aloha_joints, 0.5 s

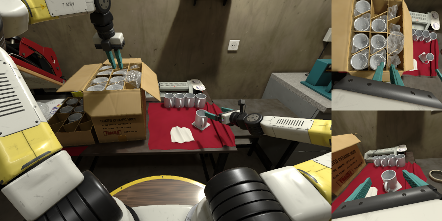R joints 82 70 65 118 -24 -12 117, 677 -307 904, 87 34 -36, 36 -93 0, 106. L joints 47 36 78 82 130 -77 21, 672 200 1179, 31 -5 -95, -13 -99 1, 22. Camera -47 -3 1420, 82 -2 -57, -3 -100 0
[0.817, 0.635, 1.353, 1.425, 2.275, -1.338, 0.370, 0.20, 1.434, 1.222, 1.131, 2.061, -0.410, -0.217, 2.046, 0.96]

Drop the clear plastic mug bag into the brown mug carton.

done
